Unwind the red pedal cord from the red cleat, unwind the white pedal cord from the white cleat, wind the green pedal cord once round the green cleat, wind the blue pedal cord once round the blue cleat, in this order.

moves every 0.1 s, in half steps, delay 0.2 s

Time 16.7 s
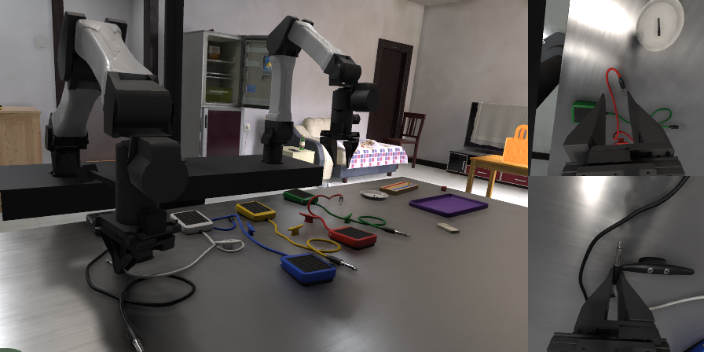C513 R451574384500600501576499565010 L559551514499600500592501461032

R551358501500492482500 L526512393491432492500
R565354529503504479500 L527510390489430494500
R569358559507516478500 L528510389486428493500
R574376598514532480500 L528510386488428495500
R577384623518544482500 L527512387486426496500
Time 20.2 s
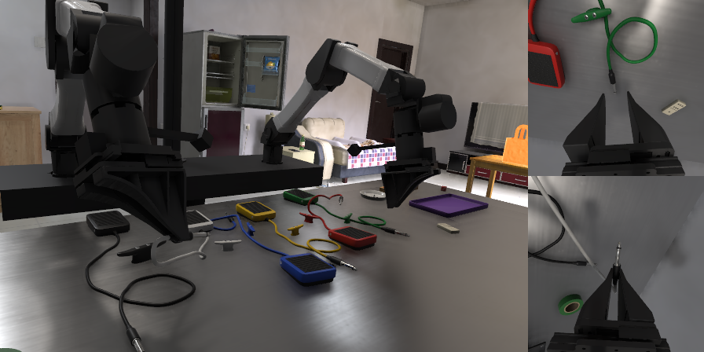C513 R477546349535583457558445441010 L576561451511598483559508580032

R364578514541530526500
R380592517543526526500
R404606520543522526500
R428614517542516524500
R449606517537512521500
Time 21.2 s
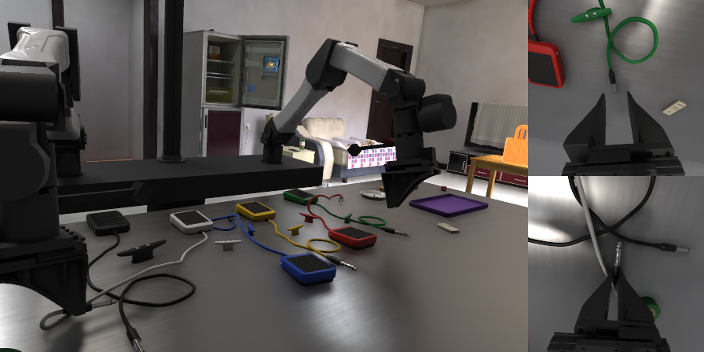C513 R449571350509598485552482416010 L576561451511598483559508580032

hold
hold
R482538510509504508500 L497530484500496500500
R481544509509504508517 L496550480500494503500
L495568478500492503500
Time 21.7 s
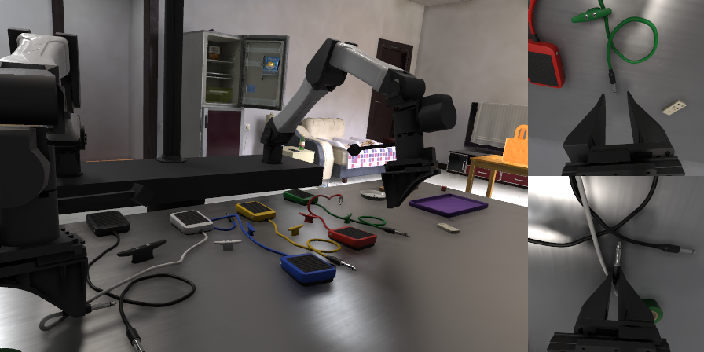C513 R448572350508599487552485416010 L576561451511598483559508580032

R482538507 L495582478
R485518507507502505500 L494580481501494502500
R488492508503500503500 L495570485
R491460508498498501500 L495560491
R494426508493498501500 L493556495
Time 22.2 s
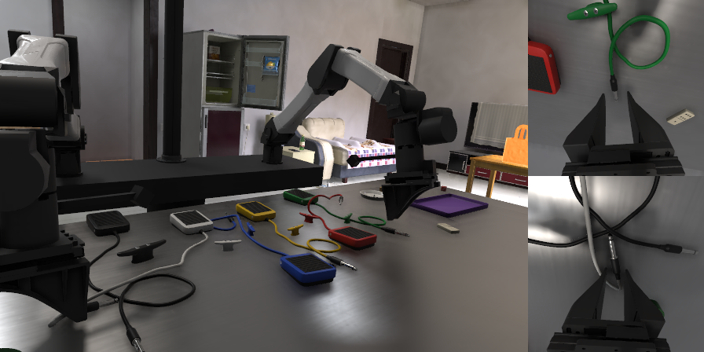C513 R448572350508599487552485416026 L576568449510598483557508582032

R494394511492496499503 L493554501
R493366514489494499506 L493554504504498502492
R493358514486492499500 L493556504
R492370515 L493556504505498503485
R492402515 L493554504
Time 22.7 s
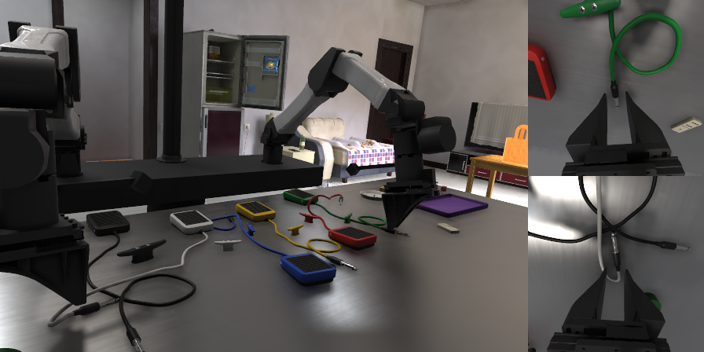C513 R448565352508599486552484416028 L576573448511598482556509582024

L493550504
L493548504
hold
hold
L493548504505500503487
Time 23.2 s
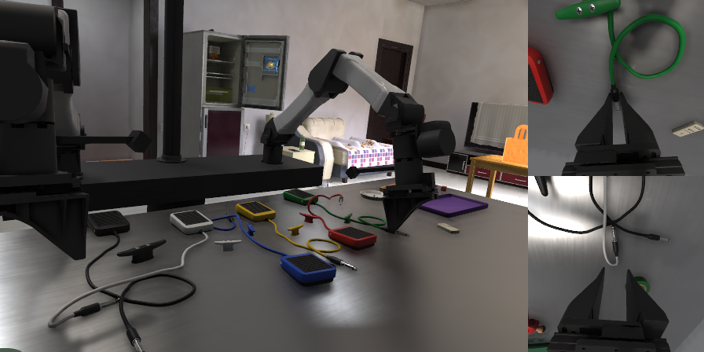C513 R448553353509598483554481418033 L576574448511598482556509582013

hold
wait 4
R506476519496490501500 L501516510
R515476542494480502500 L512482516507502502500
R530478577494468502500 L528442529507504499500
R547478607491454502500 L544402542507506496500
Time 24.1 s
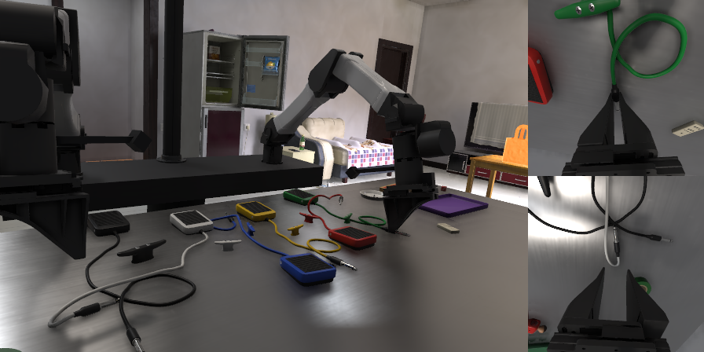C513 R447553354509598484554482418033 L576574448511598482556509582009

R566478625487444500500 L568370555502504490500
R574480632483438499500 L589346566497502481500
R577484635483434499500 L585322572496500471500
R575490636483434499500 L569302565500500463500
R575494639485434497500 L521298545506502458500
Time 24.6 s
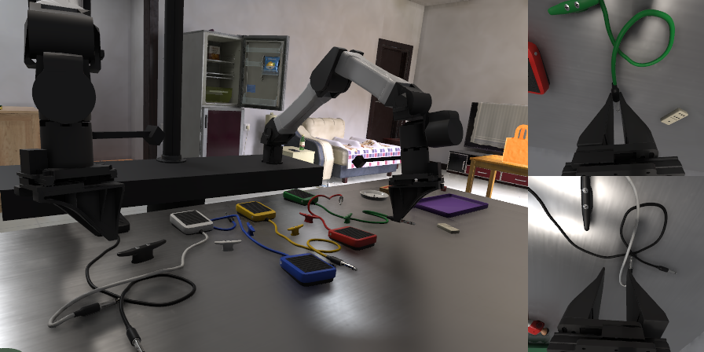C513 R452554373509599489570486429033 L582567452511598485557506582010

R573494643485434497500 L467310526512504458500
R571494647486434496500 L410348503511504472500
R571494647486434496500 L367392483506504492500
R569492647488434495500 L349442466495500512500
R567494645488434495500 L356480458486494530500
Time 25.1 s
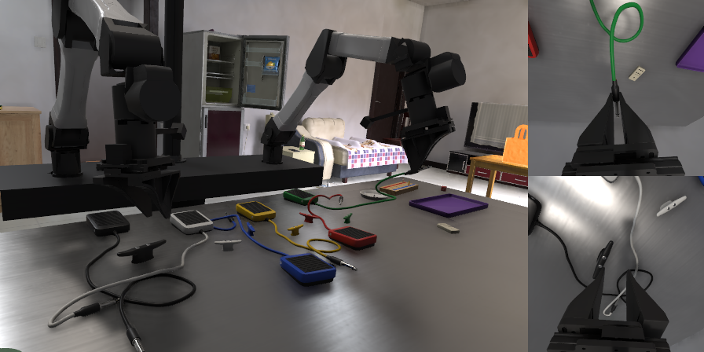C513 R464555399512599491590485458033 L587540459529595486557495582009

R566496647488434495500 L369510452478492542500
R564500651489434494500 L374534445472496550500
R563500646490436495500 L390550439467508547500
R562502639490440495500 L407562429461522541500
R556506620492446494500 L432560424461536531500
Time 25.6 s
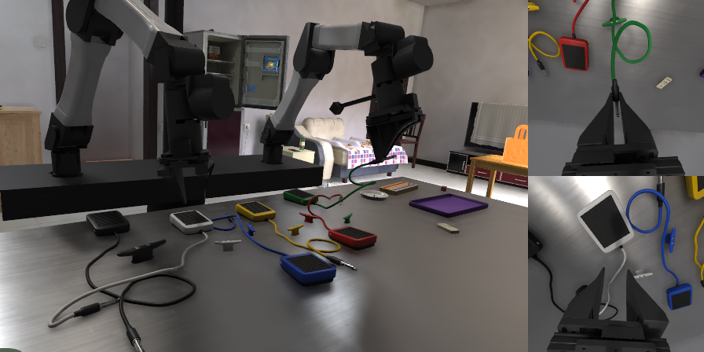C513 R474556426516599493598484494033 L565536452518597482559503581009

R546514600492454494500 L455552420461550523500
R538528581493460495500 L479540420465560514500
R532538568493464498500 L497548432471566509500
R523544551494472500500 L513568454477568510500
R517546535496478501500 L533572477474566509500
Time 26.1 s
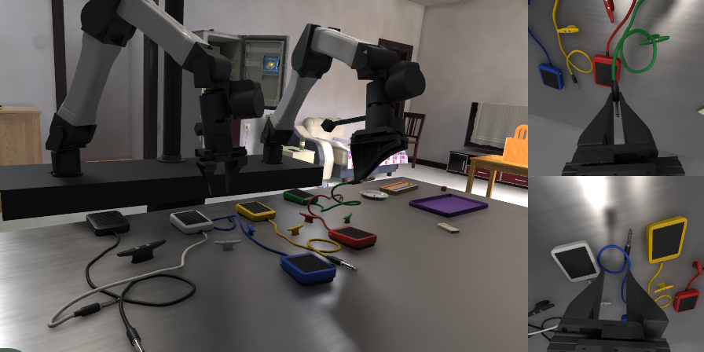C513 R483556447519598496596482522033 L554547446498596471565523573009

R508542522 L557566511465554512500
R502532509497490503500 L583550542454540511500
L570542569451528505500
R497522500 L530536590456522498500
L462506570455518494500
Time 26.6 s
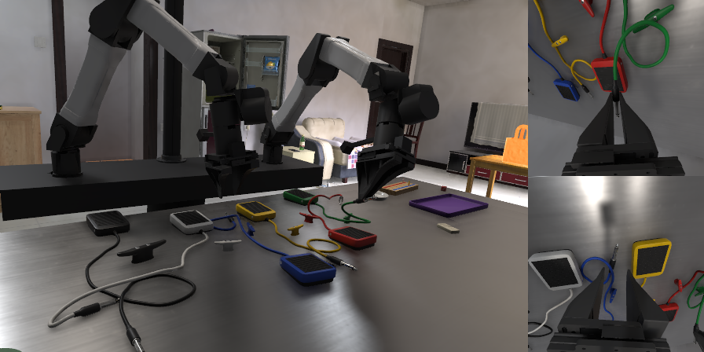C513 R487560456522598497592480535033 L558557441482590460582536544009

L406474526450512491500
L370462475449502499500
L337470445458494518500
L319474410473492533500
L294472377488498547500
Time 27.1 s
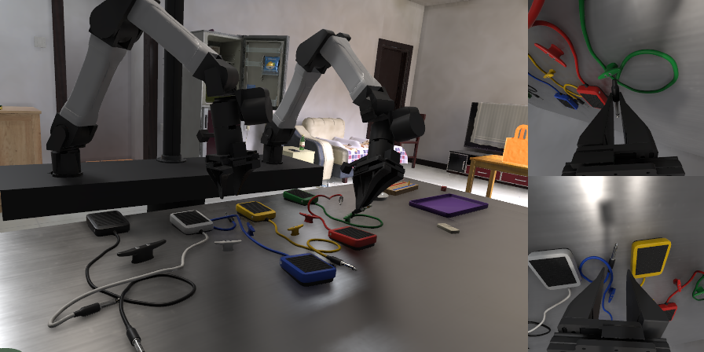C513 R487560456523597497591480536033 L559566457484583446586538533009

L292476363507506544500
L337492363524508527500
L410498361532502504500
L458504378541498486500
L500522423550492473500
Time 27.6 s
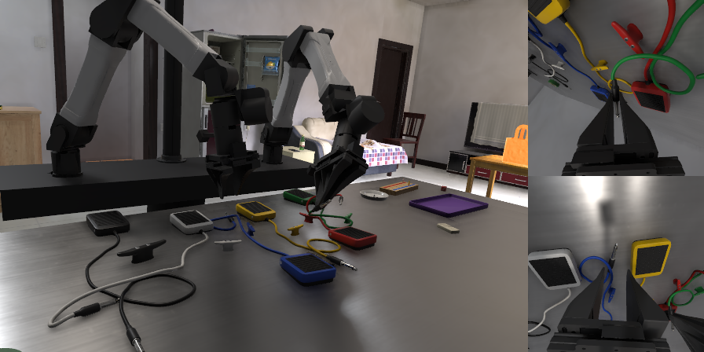C513 R487560456523597497591480536033 L533562439474575439583550526009

L532542470557486464500
L545566509558484463500
L544584533556484467500
L535590544550488473500
L524586543540490479500
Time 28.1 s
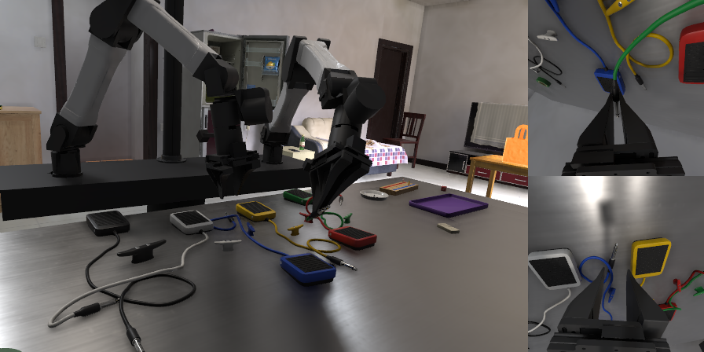C513 R487560456523597497591480536033 L530560416483584449587537533009

L510572533528494484500
L503554521519496486500
L499552514
L496552511512498492500
hold
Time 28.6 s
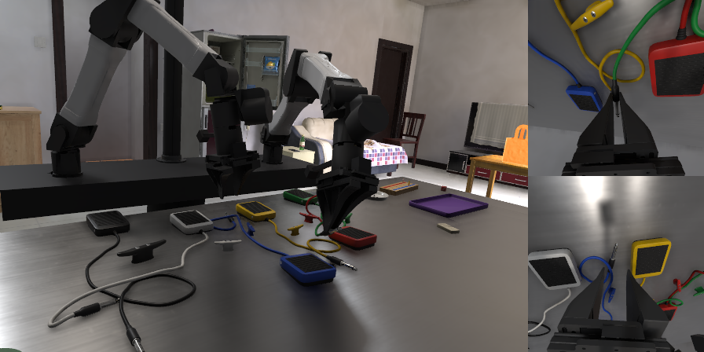C513 R487560456523597497591480536033 L535571421496594466588520543009

hold
hold
hold
hold
hold
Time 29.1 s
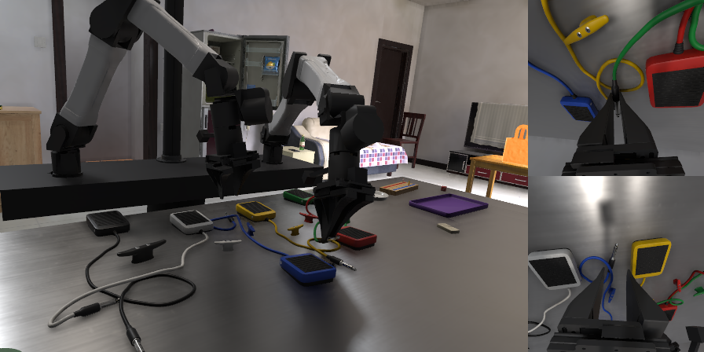C513 R487560456523597497591480536033 L536571419499594466588517544009

hold
L490518525511500498500
L488492529510502497500
L482458534510506497500
L476422539507510496500
L470392545504516499500
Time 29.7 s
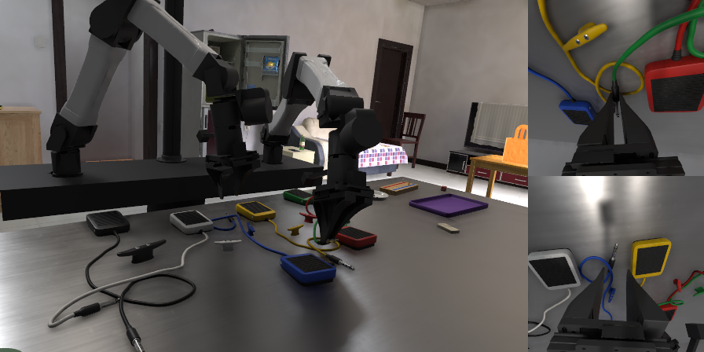C513 R487560456523597497591480536033 L536572420500594466589516544009

L464374547501520502500
L462362548500526506500
L465356551498530510500
L475362563502530514500
L490374577507528518500
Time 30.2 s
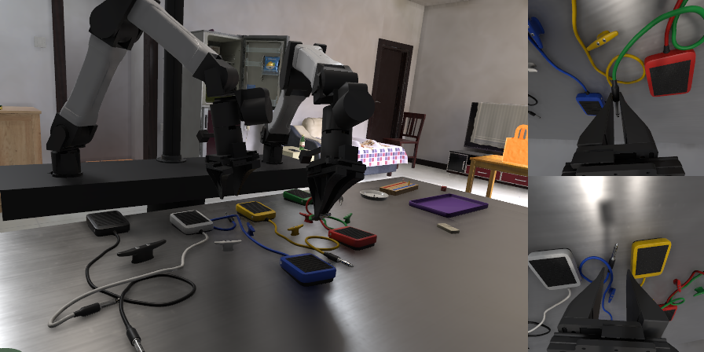C513 R487560456523597497591480536033 L532559425498595467591515538009

L512382582506520519500
L534388579502514517500
L556408571496514517500
L565430557490518516500
L562468544489530520500
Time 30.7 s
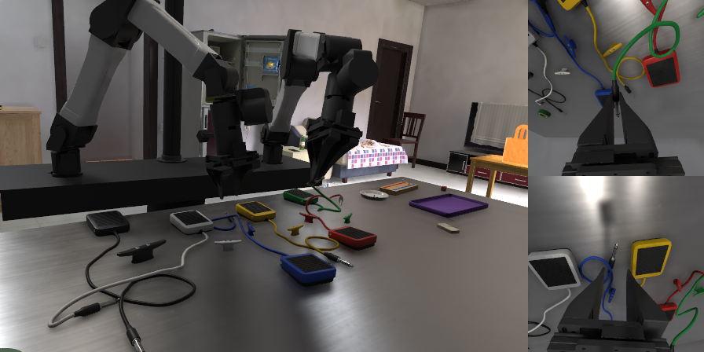C513 R487560456523597497591480536033 L532544435487595472593521529009

L550506536488542523500
L544538533489552528500
L543562532489556530500
L547578530489550533500
L556592531490536535500
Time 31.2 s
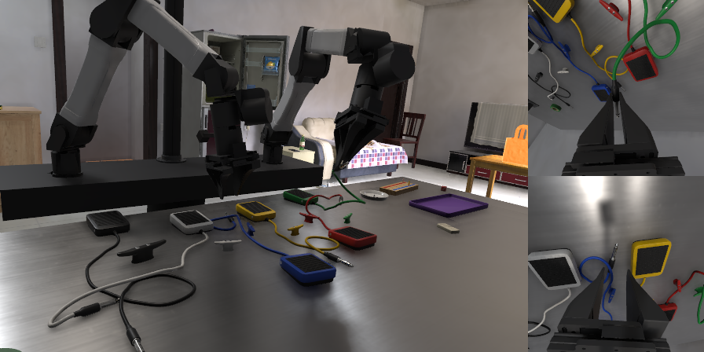C513 R487560456523597497591480536033 L543539442476592469594530516009

L564586535490512535500
L570570538493490535500
L567552538493472532500
L563542530491458529500
L552544529487454525500
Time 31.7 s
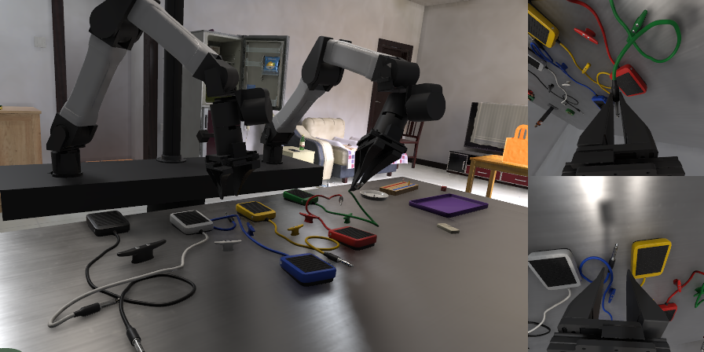C513 R487560456523597497591480536033 L554550447460586468590544504009

L534544537481454521500
L511526541475462514500
L495504534464472504500
L482490518461482497500
L474488504462490496500
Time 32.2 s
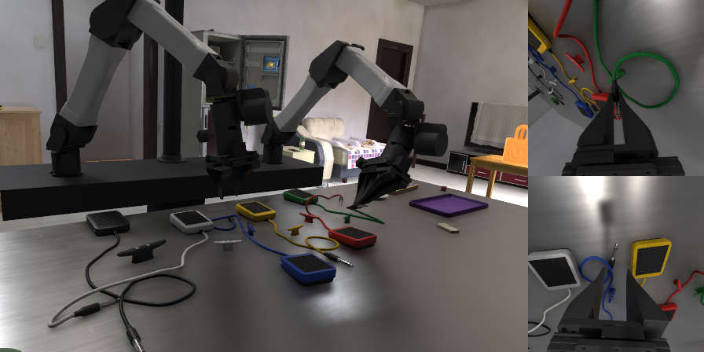C513 R487560456523597497591480536033 L560562459456580458579556524009

L479486491
hold
L500482476479498494500
L504478478
hold
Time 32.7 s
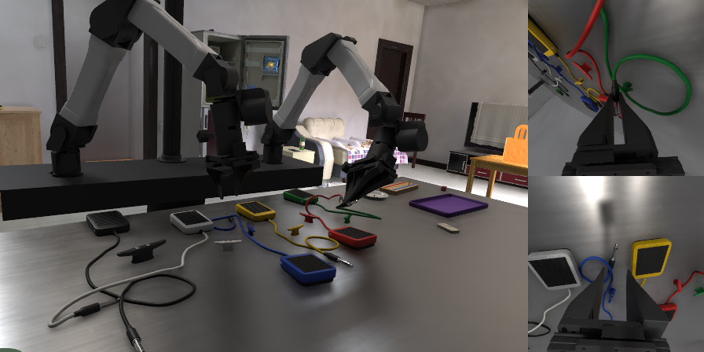C513 R487560456523597497591480536033 L555564463459574447578559522009

hold
hold
hold
L493466461482502494500
L479462442475504490500
L461464420468506488500
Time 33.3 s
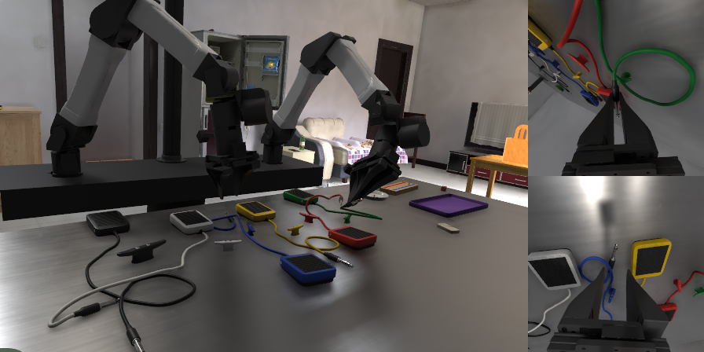C513 R487560456523597497591480536033 L555565462460573445578559521009

L439468408466506485500
L422480406470502489500
L414490410475498495500
L417494410485496497500
L424494409492494499500
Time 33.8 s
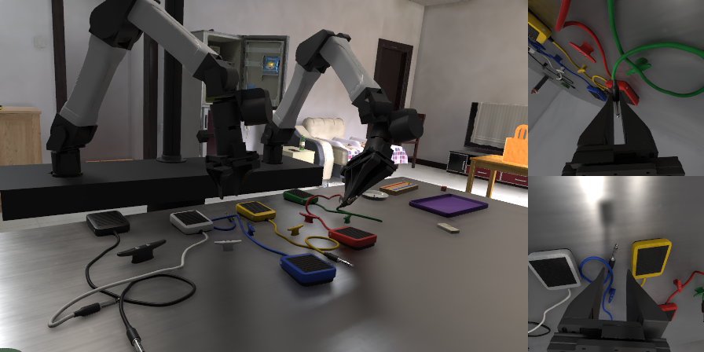C513 R487560456523597497591480536033 L549563454461570440582556512009

L437490414496494498500
L449494425502494499500
L469498440
hold
hold
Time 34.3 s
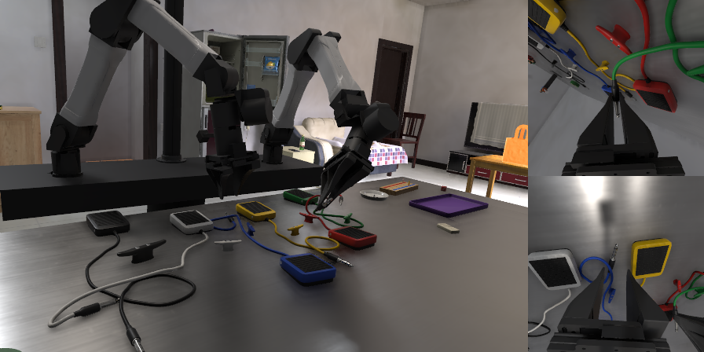C513 R487560456523597497591480536033 L536562443460567437582556508009

hold
L485506473508494493500
L469506458512496487500
L449504441520498483500
L436504431526500481500
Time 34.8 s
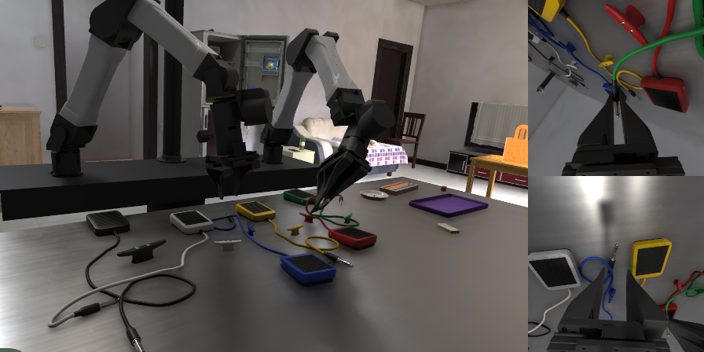C513 R487560456523597497591480536033 L533562438462568437582556510009

L438510434528500484500
L456518446531498487500
L482528460534486487500
L504532468534476487500
L522532473532466483500
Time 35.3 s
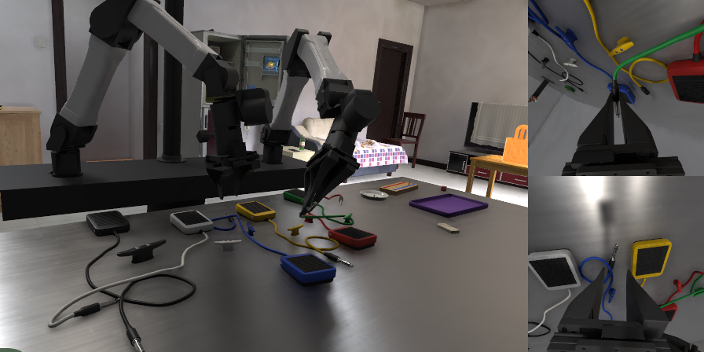C513 R487560456523597497591480536033 L525560426468576443588546512009

L533532480533460480500
L538536483533458477500
L539546487533458477500
L533552493533464477500
L524558500530470480500
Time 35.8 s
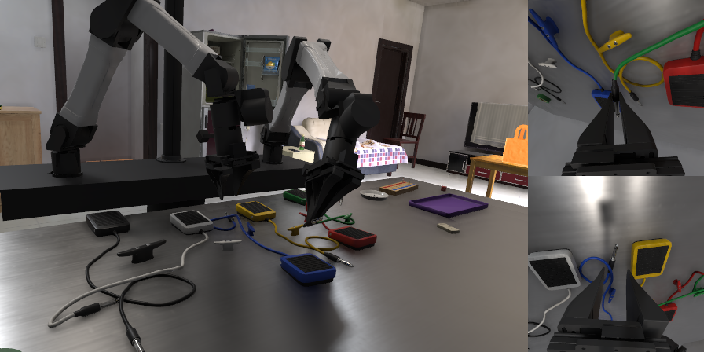C513 R487560456523597497591480536033 L528564422480586452589537528009

L512554505525478483500
L504550507521484487500
L498546510518488490500
L495542507515490493500
L495536507
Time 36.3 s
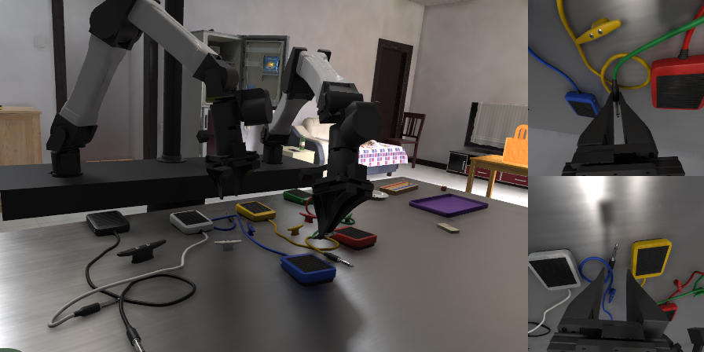C513 R487560456523597497591480536033 L534571420497593464586521548009

hold
hold
hold
R500532506501512504496 L490540513
R503544510504524505494 L490546513511500501516
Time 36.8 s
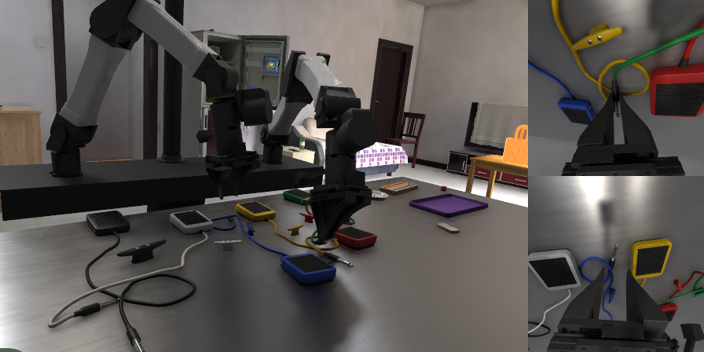C513 R487560456523597497591480536033 L535572419502594466584517551009

R509560513507532505500
R507574515508536506500 L490540513
R506576513 L494508511506500498500
R507568508504522505500 L495476510503498497500
R505558503 L496440511503498495500
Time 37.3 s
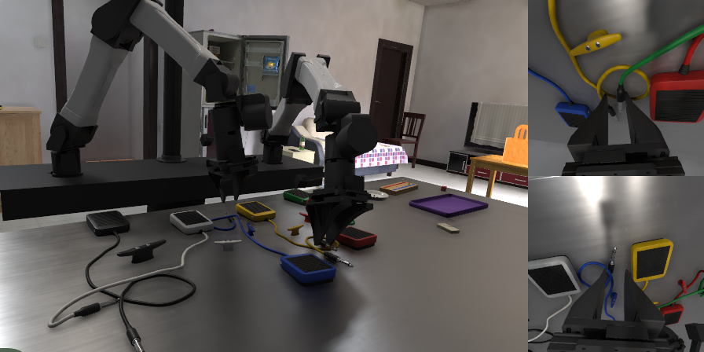C513 R488564457521598497594480528027 L534574420502595467584516551025

R504546502 L500402518501500492508
R503542500 L508374540502510487500
R500540500 L521354561503520485516
R497544503 L535356586506534482500
R497546503 L544380615516546481509
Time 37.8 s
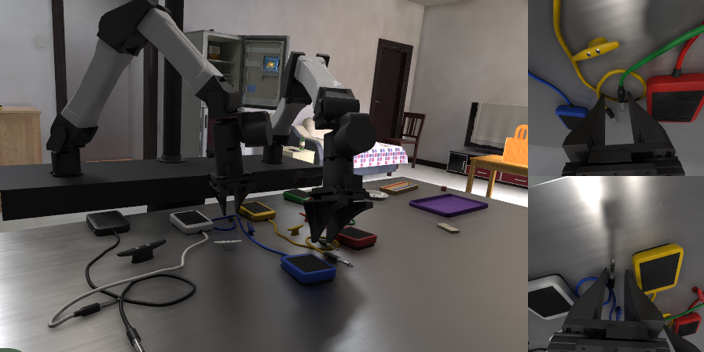C513 R489571457520598498596481520027 L534571423503596471584513552033

R495554504 L550418644528552484500
R495560504500502503487 L559448658538556486509
L566456662542558488500
R505558506500502500486 L565448658542562490509
L562438652537564494500
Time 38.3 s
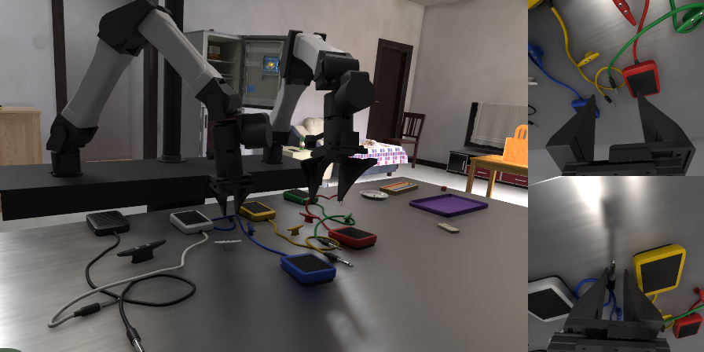C513 R488572457519598497596482520015 L539552436505596473593505536061

L557430646533564498504
L548436633530560501500
L540446616525552502500
L528460587518542503500
L516472558513530502500
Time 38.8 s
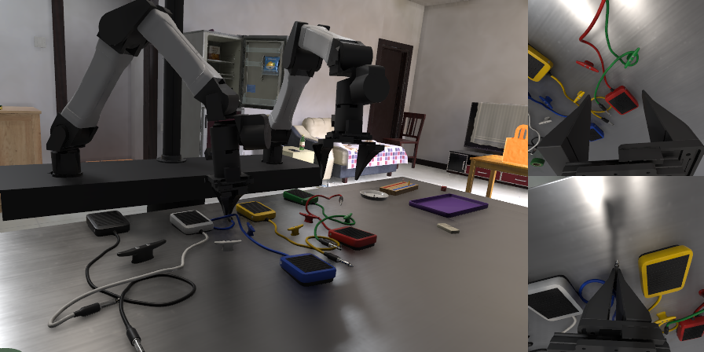C513 R487573457518598497597483520005 L548546458503600491600498509074

hold
hold
R501532507500502497500
R491506508
R474472507500504494500
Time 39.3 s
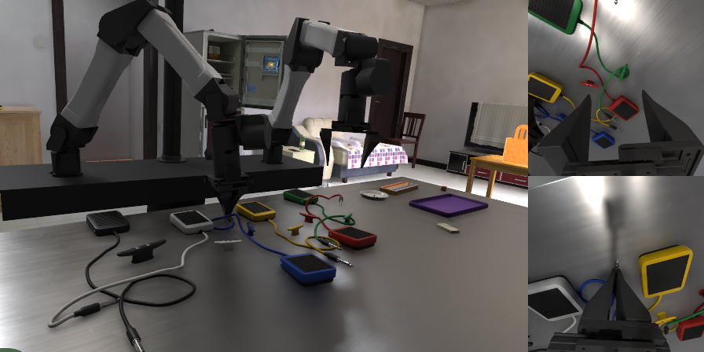C513 R487573457518598497597483520005 L551542468500600499600500492074

R457442508501508492500
R438416508504512489500
R427392507505516485500
R419384507508522482500
R403394507514528483500
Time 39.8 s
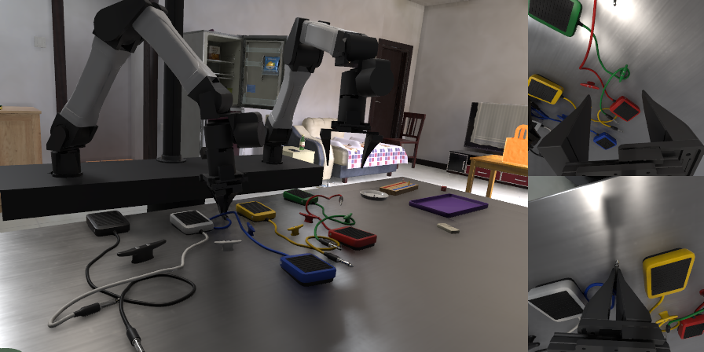C513 R484571457519598497596482519005 L551542468500600499600500491074

R391412515518530487500
R390424526519528491500
R411426540519520494500
R438426551517510498500
R468440561517498504500
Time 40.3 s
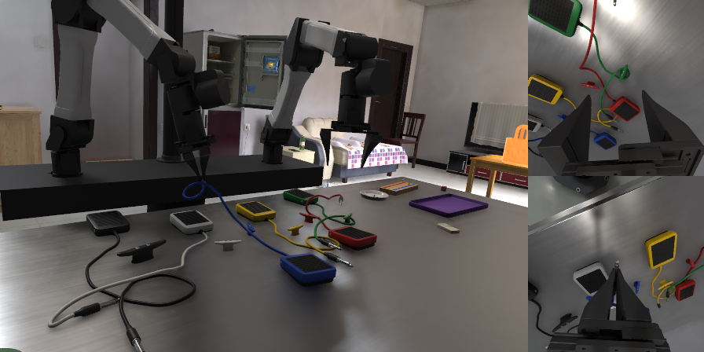C513 R470552456531595496595469506005 L551542468500600499600500491074

R491460569515486511500
R522486571516476515500
R553502565515468511500
R580532550515464505500
R592556537514460498500
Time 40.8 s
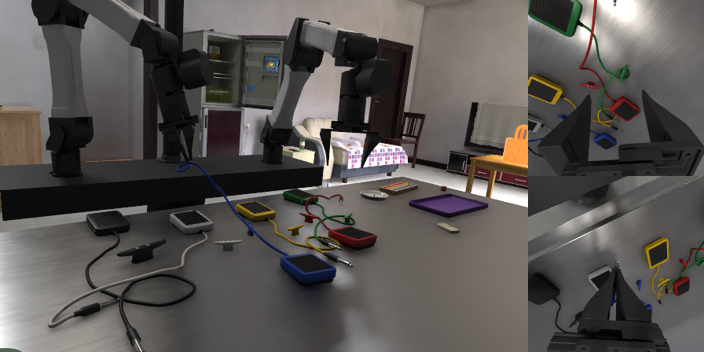C513 R464543464532595501595468505005 L551542468500600499600500491074

R605564521512458490500
R620556505509458477500
R622540495508460469500
R613524490505466466500
R587510491
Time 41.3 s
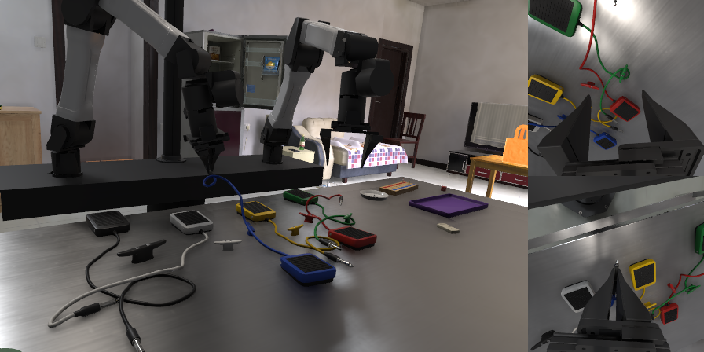C513 R474550470525596512595473517005 L551542468500600499600500491074

hold
R539498496503488485500
hold
hold
R517498496
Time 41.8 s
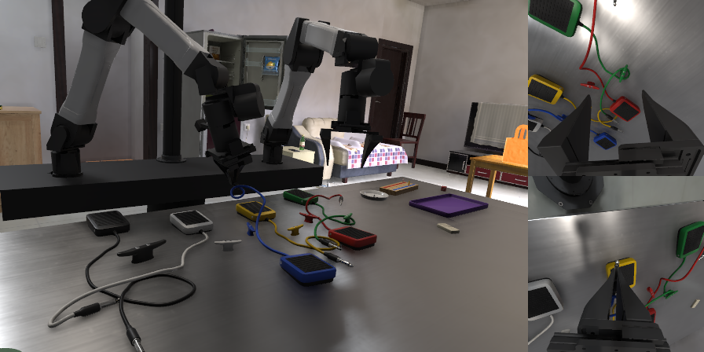C513 R488555469534592519588462530005 L551542468500600499600500491074

hold
R524502488498506501500
R533510477495518510500
R544518462492530512500
R548526445489540515500
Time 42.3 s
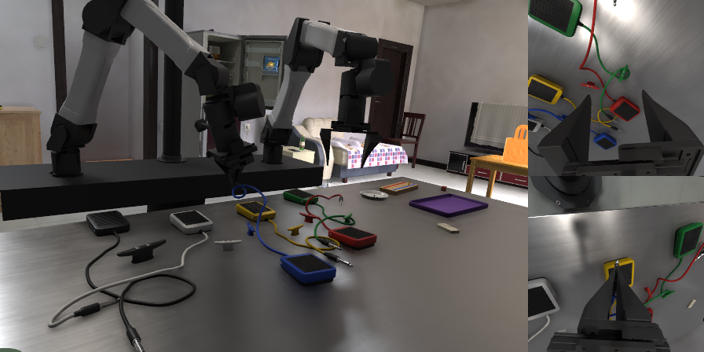C513 R489555469535592520587461531005 L551542468500600499600500491074

R538538433489538515500
R524548424492530509500
R521548411493518501500
R523542404495504488500
R531532404493496480500
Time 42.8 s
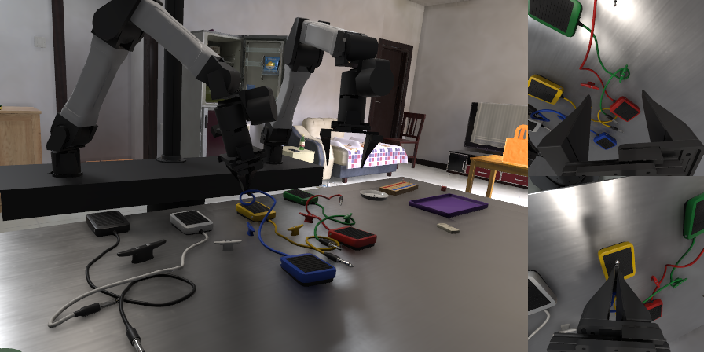C513 R496558463534593512591465521005 L551542468500600499600500491074

R541522412493488474500
R543510434493486474500
hold
hold
R525498489
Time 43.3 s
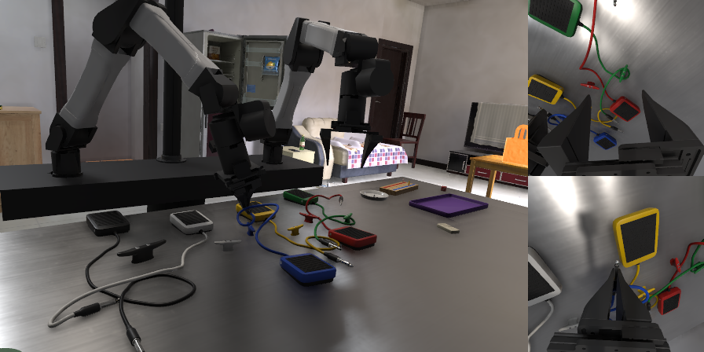C513 R497564449537592509590462519005 L551542468500600499600500491074

hold
hold
R516502494499496496500
R518508490499494498500
R520516483498492504500
R522526476498490510500
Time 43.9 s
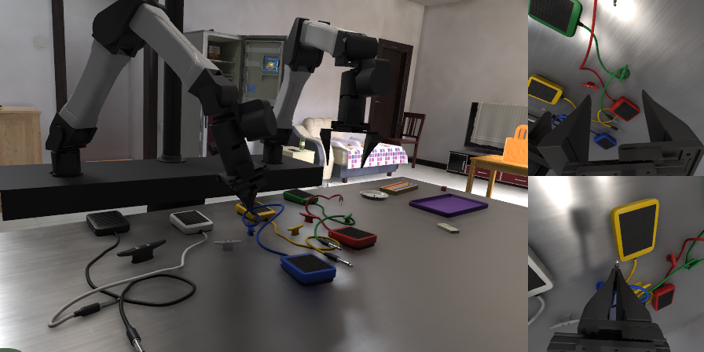C513 R499564447541591509588458522005 L551542468500600499600500491074

R516536476499488517500
R507546478498488525500
R497550484499486533500
R488548489499488533500
R483538493498490528500
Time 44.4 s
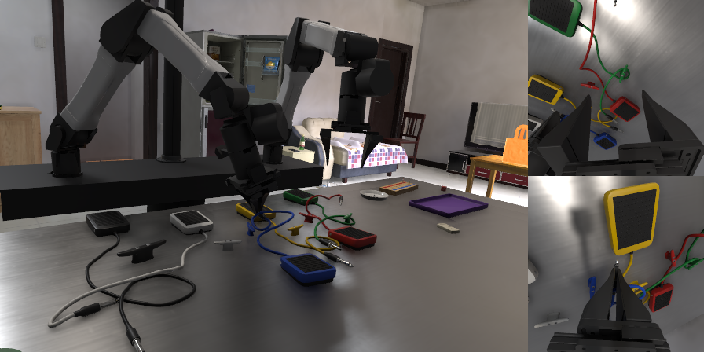C513 R504566445539591509588460526005 L551542468500600499600500491074

hold
L501488510
hold
hold
hold
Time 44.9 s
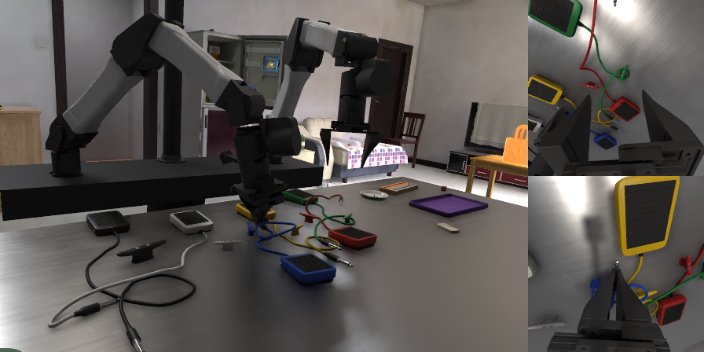C513 R504570443529595510590469530005 L551542468500600499600500491074

hold
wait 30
R504500499503504492500
R511488498507510481500
R510488499509514471500
R503486503511516464500
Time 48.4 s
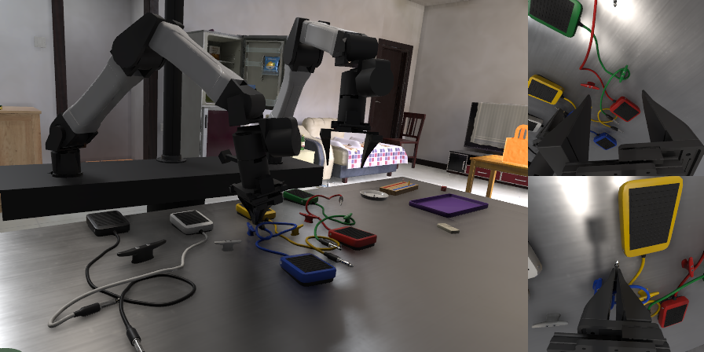C513 R503570443527596510591471530005 L551542468500600499600500491074

R498478504513520457500
R495482507512520453500
R487482516513516454500
R478484530513512460500
R465488546512504474500
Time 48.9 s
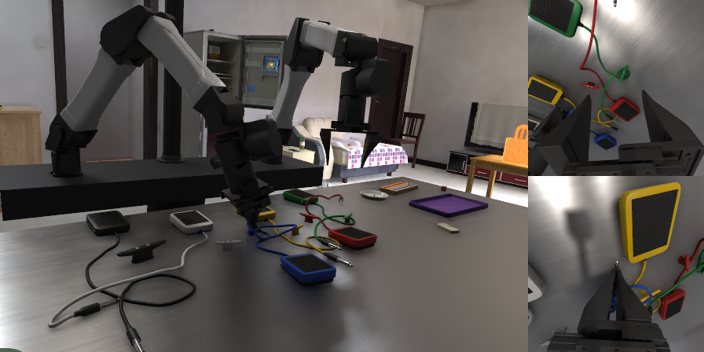C513 R501571444542590513587456521005 L551542468500600499600500491074

R451492563513502491500
R454494560508504501500
R456496553505510509500
R464498544503510510500
R474498531501510510500
